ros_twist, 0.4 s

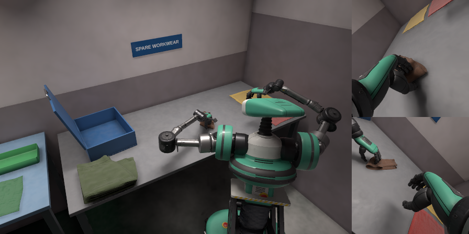R 552 37 203, 12 17 -98, 57 79 21, 48, tips 15 15 125, 21 79 126, 4 78 126, -13 79 121, -27 81 109. L 480 326 24, 21 -2 -98, -94 26 -21, 38, tips 15 -20 124, 22 -73 125, 4 -73 126, -12 -74 122, -28 -76 109. Base. Camera -898 207 1003, 81 21 -55, 22 -97 -4

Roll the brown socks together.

right_twist: {linear: {x: 0.000, y: 0.000, z: 0.000}, angular: {x: 0.00, y: 0.00, z: 0.00}}
right_gripper: {position: 0.048}
right_thumb: {thumb_x: 0.000, thumb_y: 0.000, thumb_z: 0.000}
right_index: {index_x: 0.000, index_y: 0.000, index_z: 0.000}
right_middle: {middle_x: 0.000, middle_y: 0.000, middle_z: 0.000}
right_ring: {ring_x: 0.000, ring_y: 0.000, ring_z: 0.000}
right_little: {little_x: 0.000, little_y: 0.000, little_z: 0.000}
left_twist: {linear: {x: 0.000, y: 0.000, z: -0.001}, angular: {x: 0.00, y: -0.01, z: 0.00}}
left_gripper: {position: 0.033}
left_thumb: {thumb_x: 0.000, thumb_y: -0.010, thumb_z: 0.000}
left_index: {index_x: -0.002, index_y: 0.007, index_z: 0.001}
left_middle: {middle_x: 0.000, middle_y: 0.010, middle_z: -0.001}
left_ring: {ring_x: 0.000, ring_y: 0.010, ring_z: 0.000}
left_little: {little_x: 0.000, little_y: 0.011, little_z: 0.000}
cmd_vel: {linear: {x: 0.000, y: 0.000}, angular: {z: 0.000}}
